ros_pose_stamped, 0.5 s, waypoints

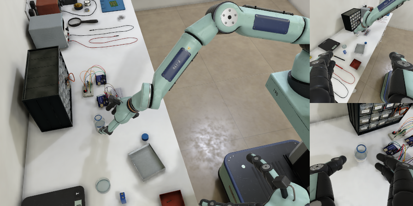R 890 -242 85, 59 -31 -74, -46 -89 1, 84, tips 0 -54 177, 15 52 178, -15 52 178. L 597 206 338, 41 -72 -57, -86 -51 3, 152, tips 0 92 177, 15 -91 178, -15 -91 178. Camera 840 403 962, -14 -61 -78, -97 23 0
right_pose: {position: {x: 0.8903, y: -0.2417, z: 0.0849}, orientation: {x: 0.907, y: -0.222, z: 0.347, w: 0.088}}
right_gripper: {position: 0.0838}
right_thumb: {thumb_x: 0.0000, thumb_y: -0.0543, thumb_z: 0.1767}
right_index: {index_x: 0.0152, index_y: 0.0520, index_z: 0.1780}
right_middle: {middle_x: -0.0152, middle_y: 0.0520, middle_z: 0.1780}
left_pose: {position: {x: 0.5971, y: 0.2059, z: 0.3378}, orientation: {x: 0.773, y: -0.430, z: 0.398, w: 0.242}}
left_gripper: {position: 0.1523}
left_thumb: {thumb_x: 0.0000, thumb_y: 0.0921, thumb_z: 0.1765}
left_index: {index_x: 0.0152, index_y: -0.0906, index_z: 0.1780}
left_middle: {middle_x: -0.0152, middle_y: -0.0906, middle_z: 0.1780}

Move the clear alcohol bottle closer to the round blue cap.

right_pose: {position: {x: 0.8954, y: -0.2411, z: 0.0774}, orientation: {x: 0.906, y: -0.223, z: 0.348, w: 0.088}}
right_gripper: {position: 0.0819}
right_thumb: {thumb_x: 0.0000, thumb_y: -0.0522, thumb_z: 0.1767}
right_index: {index_x: 0.0152, index_y: 0.0495, index_z: 0.1780}
right_middle: {middle_x: -0.0152, middle_y: 0.0495, middle_z: 0.1780}
left_pose: {position: {x: 0.5966, y: 0.2056, z: 0.3383}, orientation: {x: 0.773, y: -0.431, z: 0.398, w: 0.242}}
